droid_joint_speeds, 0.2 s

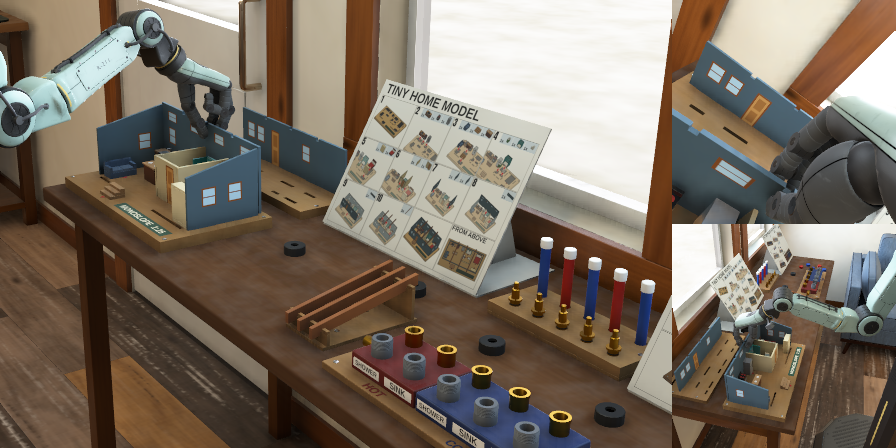R joints -79 14 99 -13 -72 19, 229 591 128, 4 9 -99, 51 85 10, 0, tips 19 46 148, 31 66 150, 8 66 150, -14 51 67. Torso joints 718. Base. Camera 1340 -1194 721, -39 85 -36, 91 42 2

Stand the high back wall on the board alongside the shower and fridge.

[0.00, 0.00, -0.05, -0.01, 0.05, 0.02, 1.00, -0.002, -0.027, 0.016, -0.002, 0.008, 0.003, 0.003, 0.010, 0.007, 0.000, 0.000, 0.000, 0.000, 0.000, 0.000, 0.00]
